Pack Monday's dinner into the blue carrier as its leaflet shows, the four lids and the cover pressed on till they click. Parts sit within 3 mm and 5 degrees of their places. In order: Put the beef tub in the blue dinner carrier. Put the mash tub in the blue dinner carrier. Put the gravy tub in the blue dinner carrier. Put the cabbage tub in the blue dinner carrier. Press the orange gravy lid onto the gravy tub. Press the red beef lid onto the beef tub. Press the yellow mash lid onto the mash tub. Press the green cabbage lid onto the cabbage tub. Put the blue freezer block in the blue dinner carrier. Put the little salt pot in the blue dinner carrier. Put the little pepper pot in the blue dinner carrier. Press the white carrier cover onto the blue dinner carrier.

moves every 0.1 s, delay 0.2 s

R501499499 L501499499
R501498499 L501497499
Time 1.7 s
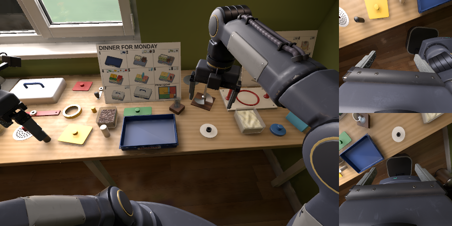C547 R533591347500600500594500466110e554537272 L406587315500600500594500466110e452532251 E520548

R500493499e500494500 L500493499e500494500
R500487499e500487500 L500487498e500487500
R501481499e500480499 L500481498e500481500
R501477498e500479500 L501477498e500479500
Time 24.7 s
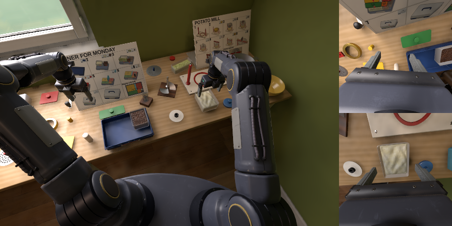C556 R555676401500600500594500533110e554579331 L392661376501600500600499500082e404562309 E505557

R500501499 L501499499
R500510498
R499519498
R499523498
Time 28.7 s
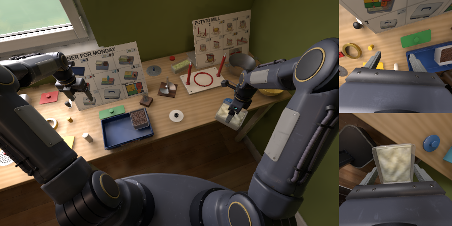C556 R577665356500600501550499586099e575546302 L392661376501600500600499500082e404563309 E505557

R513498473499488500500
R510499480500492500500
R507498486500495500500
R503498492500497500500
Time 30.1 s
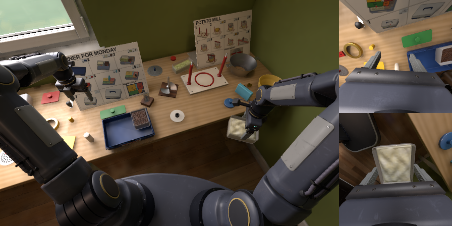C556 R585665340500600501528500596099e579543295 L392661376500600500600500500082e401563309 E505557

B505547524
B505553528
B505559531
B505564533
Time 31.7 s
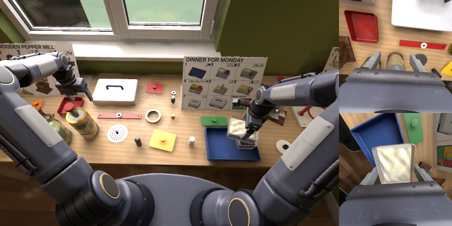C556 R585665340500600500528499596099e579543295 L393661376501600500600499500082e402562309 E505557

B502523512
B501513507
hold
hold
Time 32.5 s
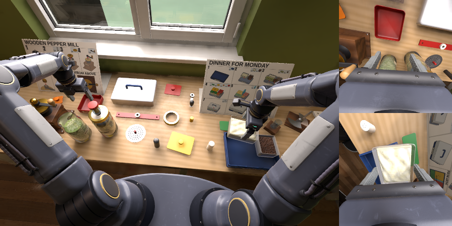C556 R585665340500600501528499596099e581543294 L392661376501600500600499500082e404563309 E505557

hold
R502498493500496500500
R503499487500492500500
R504500483500489500500
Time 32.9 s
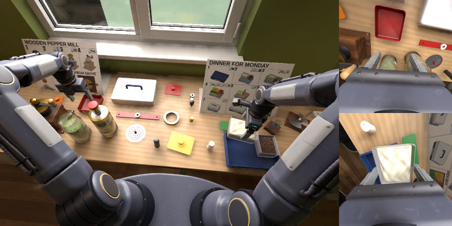C556 R585665340500600500527500596099e582543293 L392661376501600500600499500082e404563309 E505557

R505502484500488500500
R504507486500490500500
R503511490500493500500
R502512494
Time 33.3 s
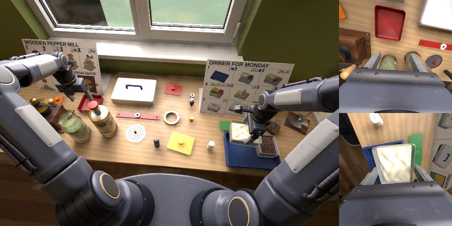C556 R587666334500600500511500599099e584542291 L392661376501600500600499500082e404563309 E505557

R501510497500499500500
R500505498
hold
hold
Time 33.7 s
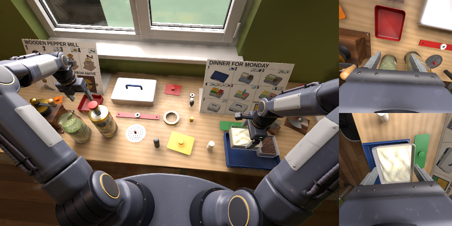C556 R588671332500600500507500600099e585544293 L392661376501600500600499500082e404563309 E505557

hold
hold
hold
R500499499
R500499500
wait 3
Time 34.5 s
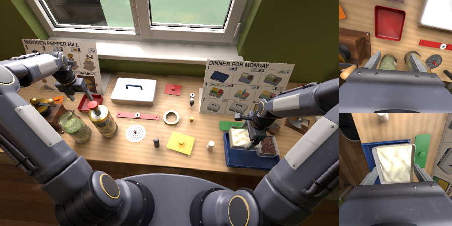C556 R588672332500600500507500600099e585544294 L392661376501600500600499500082e404563309 E505557

R501500498
R502503496
R502506496
R501509498
R500509499
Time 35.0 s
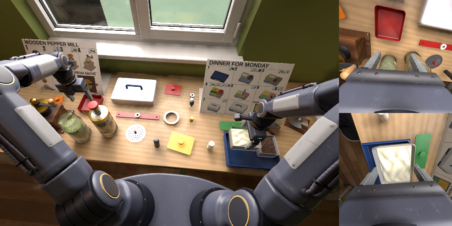C556 R588673331500600500507500600099e586545295 L392661376501600500600499500082e404563309 E505557

R500509499
R500509499
R500511499
R500512500
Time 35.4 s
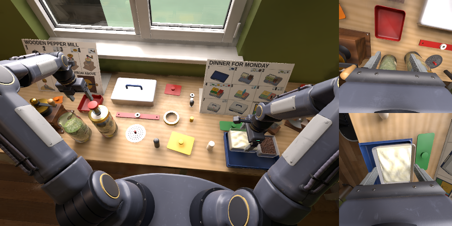C556 R588677331500600500507500600099e586548298 L392661376501600500600499500082e404563309 E505557

R499512500
R499510500
R500510500
R500508500
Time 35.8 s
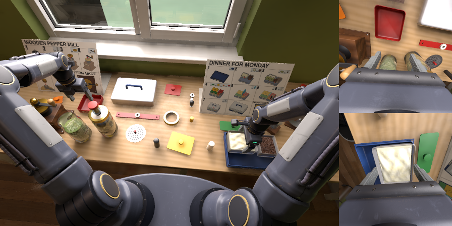C556 R588683332500600500507500600099e586552303 L392661376501600500600499500082e404563309 E505557

R500506499
R500504499
R500503499
hold
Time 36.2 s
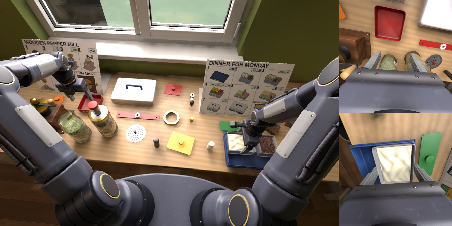C556 R588687332500600500507500600099e587554306 L392661376501600500600499500082e404563309 E505557

hold
R501499498
hold
R501498497
R500499498500499500510
hold
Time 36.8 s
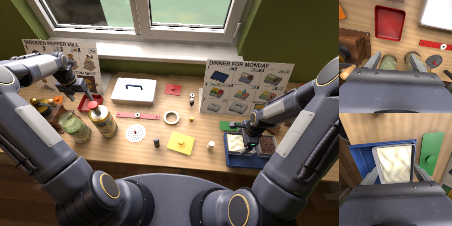C556 R588687332500600500507500600099e587554306 L392661376501600500600499500082e404563309 E505557

R500499500500500500500
hold
hold
hold
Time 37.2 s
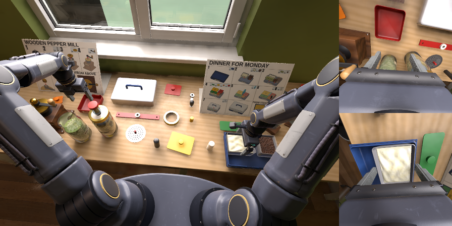C556 R588687332500600500507500600109e587554306 L392661376501600500600499500082e404563309 E505557

R501487499 L493486495
R503473501500501500460 L486472491
R510464507500506500460 L478459487
R518464515500511500460 L472457484
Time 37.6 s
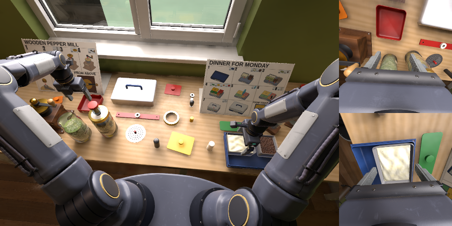C556 R588682332500600500507500600109e587551302 L390656374501600500600499500082e404560306 E505557

R525471522500515501500 L463467479
R528479525500517501500 L456482475
R530482527500518500460 L450494472
R529484526500517500460 L450502473
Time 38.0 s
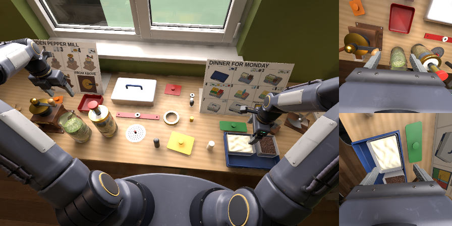C556 R598669341499600500527500596085e589547296 L374642366501600500600499500082e402556298 E505557

R529484525500517500460 L450511472
R527486523500516500460 L453518474
R523488520500514499460e499507511 L454523474500500501500
R519490517500511500473e498507510 L455526475
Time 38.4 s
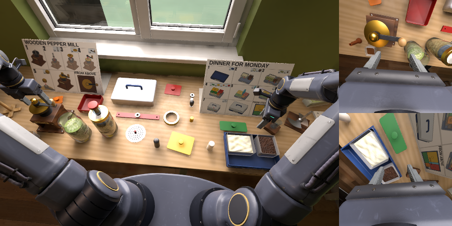C556 R610663352499600500550501586051e590550298 L354646355501600500600499499082e395560295 E505557

R513492512500508500500 L455527475
R509495507500505500500 L457527476
R505497503 L457529475
L462529479
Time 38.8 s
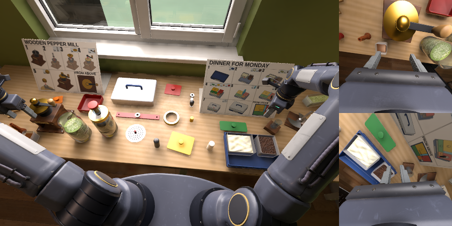C556 R615659358499600499561501579024e590553302 L334658344501600499600499500082e386571293 E505557

L472531484
L485531491
L494525496
L499516498
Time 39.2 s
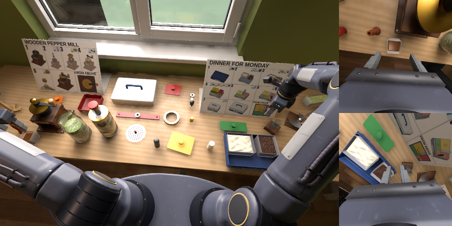C556 R616659358499600500561501579024e590553302 L322671338501600500600499500082e380584293 E505557

L501507499
L501502499
hold
hold
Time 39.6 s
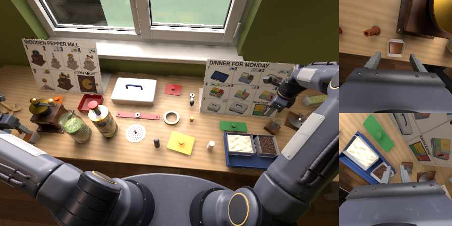C556 R616659358500600500561501579024e590553302 L322676337500600500600500500082e379587294 E505557

hold
L501508500
L501518500501501501500
L501522500
L501519499
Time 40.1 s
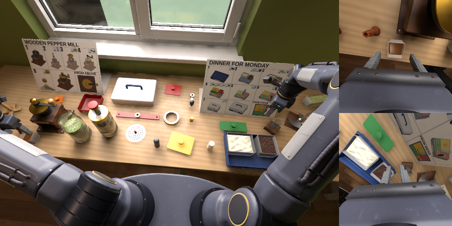C556 R616659358499600500561501579024e590553302 L322680338500600500600500499082e379589294 E505557

L501516499
L501511499
L501506499
hold
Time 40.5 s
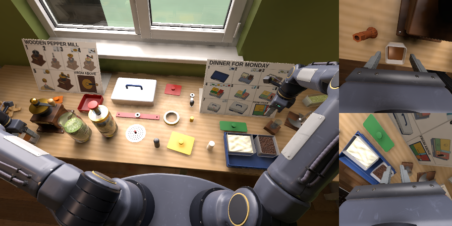C556 R616659358500600500561501579024e590553302 L322687338499600500600501499082e378594295 E505557

hold
L501498499500500500460
L501499499500500500460
L500499500500500500460
L500499500500500500460
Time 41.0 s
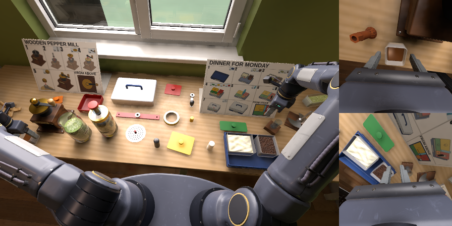C556 R616659358500600500561501579024e590553302 L322688338499600500600501499076e378594295 E505557

L501499499500500500460
L501499499500500500490
L501499499500500500490
L501499499501500500490
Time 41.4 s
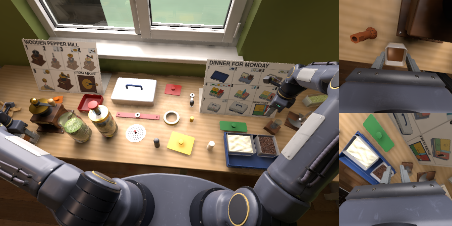C556 R616659358500600500561501579024e590553302 L322688338499600500600501499057e378594295 E505557

hold
hold
hold
hold
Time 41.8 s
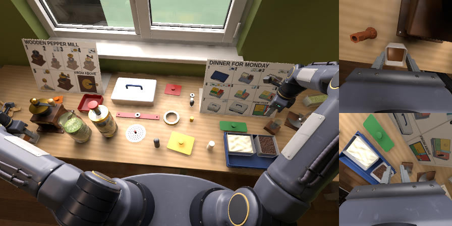C556 R616659358499600500561501579024e590553302 L322688338499600501600501499057e378594295 E505557

hold
L501486499
L501472499e500485495
L501457499500500500500
L504452497500501500500
L516457494500504500500
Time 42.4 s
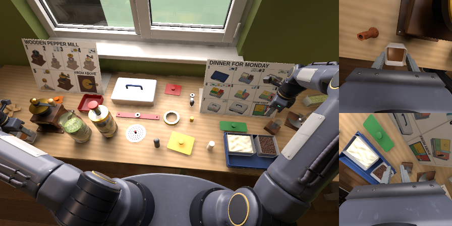C556 R616659358500600500561501579024e590553302 L322679338500600501600500499057e379588293 E505557

L530468488500507500500
L541482483500510500500
L546492482500512499500
L546496483500512499500
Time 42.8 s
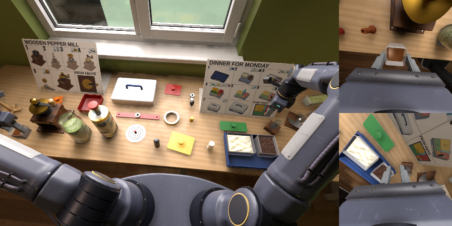C556 R616659358500600500561501579024e590553302 L333665334499600501599501489057e385569287 E505557

L543497483500511500500
L538497485499509500500
L530498488499507499500
L521498491500505499500
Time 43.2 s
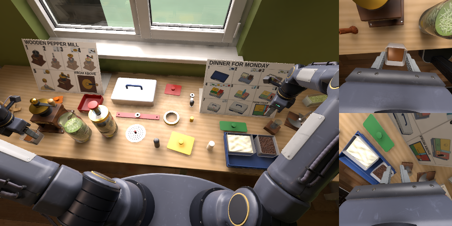C556 R616659358499600500561501579024e590553302 L351664327499600501596501473057e392557281 E505557

L514499493500504500500
L508499496500502500500
hold
hold
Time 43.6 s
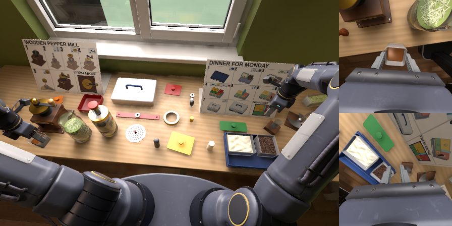C556 R616659358499600500561501579024e590553302 L357664325500600500595501468057e395553279 E505557

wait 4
L499499499
hold
hold
hold
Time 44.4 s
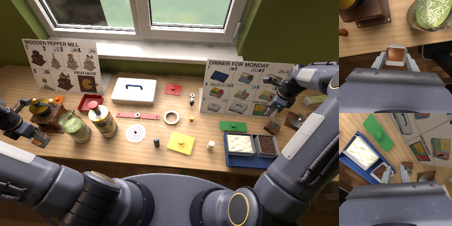C556 R616659358499600500561501579024e590553302 L357664325500600500595500468057e395553279 E505557

B500498501
B499492502
B498484505
L503497499 B497475508
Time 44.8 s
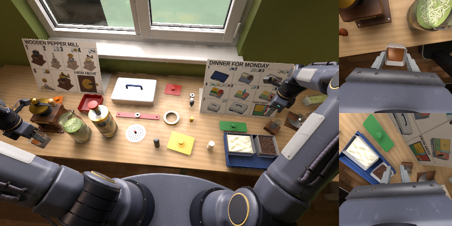C556 R616659358500600500561501579024e591553302 L357664325500600500595500468057e395553279 E505557

B496466510
B495458512
B495451514
B494445516
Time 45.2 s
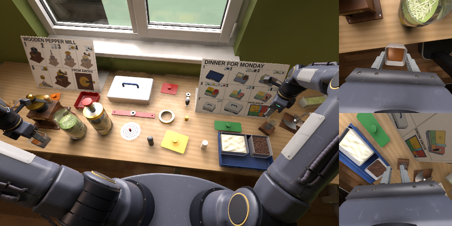C556 R616659358500600500561501579024e591553302 L358664325500600500595500468057e395553279 E505557

B493440518
B493435519
B493433520
B493429521
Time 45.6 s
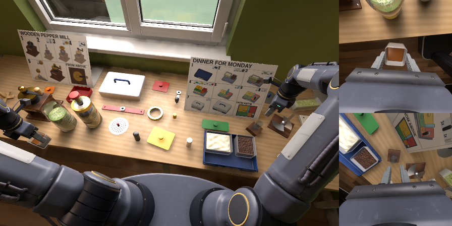C556 R616659358499600500561501579024e590553302 L357664325500600500595500468057e395553279 E505557

B493429521
B492428521
B492430521
B493434520
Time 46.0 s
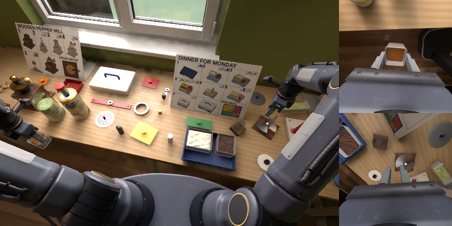C556 R616659358500600500561501579024e590553302 L357664325500600500595500468057e395553279 E505557

B494437519
B494441517
B494445516
B494453514
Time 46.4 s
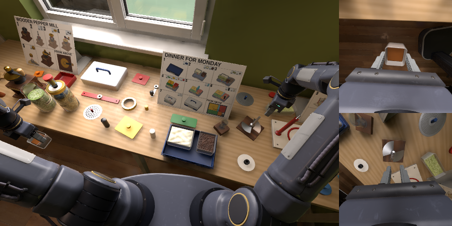C556 R616659358499600500561501579024e590553302 L357664325500600500595500468057e395553279 E505557

B495460512
B496467510
B498477507
B498485504
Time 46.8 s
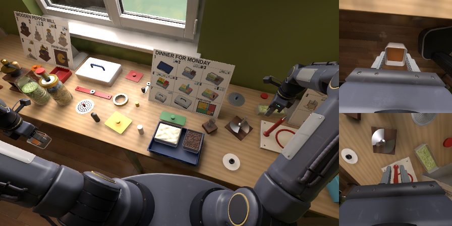C556 R616660358499600500561501579024e589553302 L357664325500600500595501468057e394553280 E505557

hold
hold
hold
hold
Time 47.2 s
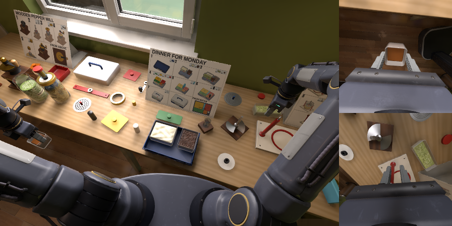C556 R616659358499600500561501579024e590553302 L357664325500600500595500468057e394553279 E505557

hold
L514498502
L529498506
L542498509
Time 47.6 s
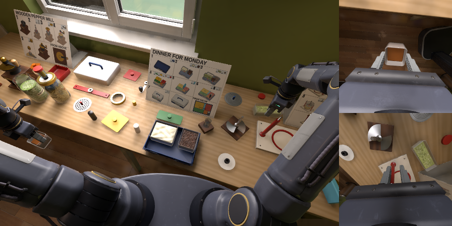C556 R616659358500600500561501579024e590553302 L359664325500600500595500468057e395553279 E505557

L550498509
L553498509
L555498509
L555498508
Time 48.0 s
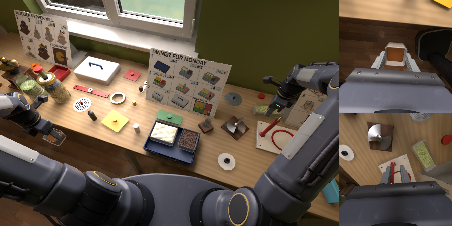C556 R616659358500600500561501579024e590553302 L378664330499600500595501468057e402547281 E505557

L555498506
L555498504
L555498503
L555498503
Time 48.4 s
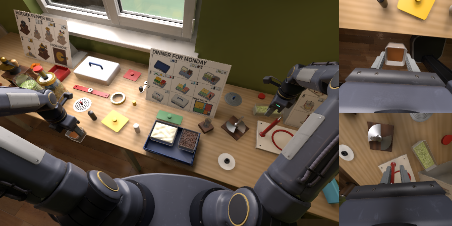C556 R616659358499600500561501579024e590553302 L402663333499600500595501468057e408543284 E505557

L554498502
L554499500
L555499498e509500513
L555498497
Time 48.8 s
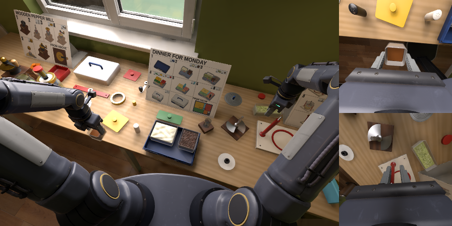C556 R616659358499600500561501579024e590553302 L425663334499600500595501468057e414542288 E505557

L553498496
L554498495
L554499493
L553498492
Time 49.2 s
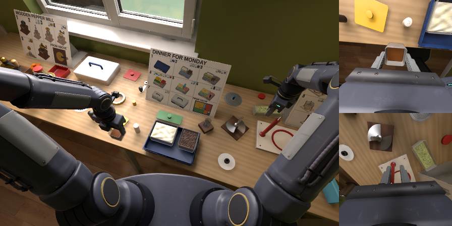C556 R616659358499600500561501579024e590553302 L448662333499600500595501468057e419542295 E505557

L552498491
L553498490
L554499489
L554499487e531505521
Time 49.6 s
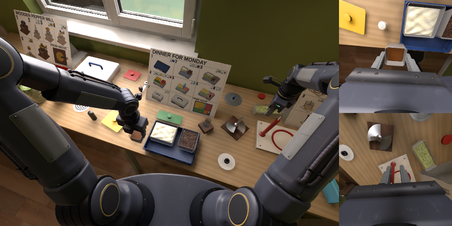C556 R616659358499600500561501579024e590553302 L471662330499600500595501468057e430542303 E505557

L552498486e532506518
L552498485e536505516
L552499484e539505513
L549501484e539507511
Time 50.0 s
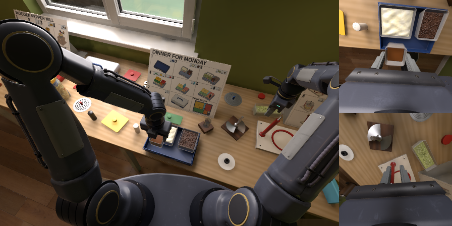C556 R616660358499600500561501579024e590553302 L493662325499600500595501468057e444544311 E505557

L545504484e538508509
L531513488e533510509
L517521493e527513510
L506520497e518511509
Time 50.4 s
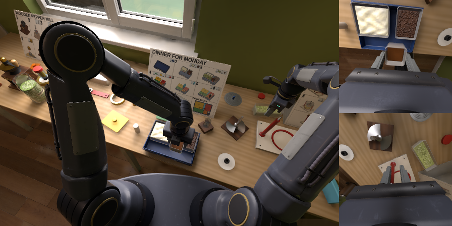C556 R616660358499600500561501579024e589553302 L512664319499600500595501468057e460547316 E505557

L501514498e512508506
L499507499e505504503
Le502502502
hold
